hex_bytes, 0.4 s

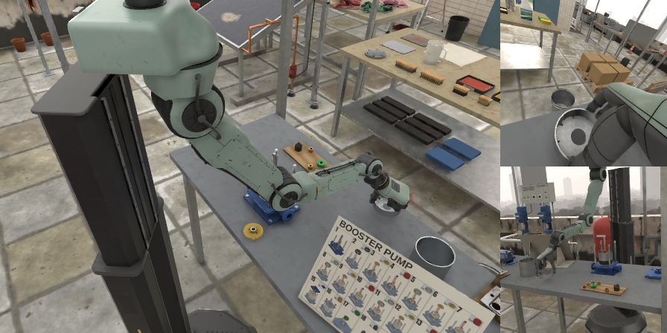R 512 975 929, 4 97 26, 97 2 -24, 63, tips 20 1 149, 20 113 151, 8 53 77, -13 51 68. Base. Camera 1049, 0 65 76, 100 0 0

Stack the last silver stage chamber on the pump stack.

8494CD5DB8597FE6ED93A80080080080080080080080D7F7800800800800800800
